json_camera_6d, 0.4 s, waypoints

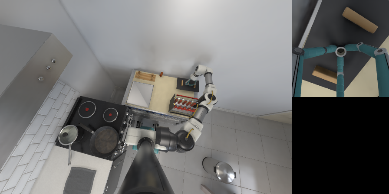R 523 -161 1201, 0 35 93, -20 92 -35, 19, tips 0 -16 199, 15 9 199, -13 7 199. Camera 1132, -1 -36 -93
{"arm": {"position": [0.523, -0.161, 1.201], "rotation": [0.980, 0.185, -0.075, -0.200, 0.916, -0.347], "gripper": 0.019, "thumb": [0.000, -0.016, 0.199], "index": [0.015, 0.009, 0.199], "middle": [-0.013, 0.007, 0.199]}}

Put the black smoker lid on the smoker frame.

{"arm": {"position": [0.502, -0.150, 1.090], "rotation": [0.980, 0.185, -0.079, -0.201, 0.918, -0.342], "gripper": 0.005, "thumb": [0.000, 0.001, 0.193], "index": [-0.009, -0.005, 0.189], "middle": [0.010, -0.005, 0.189]}}
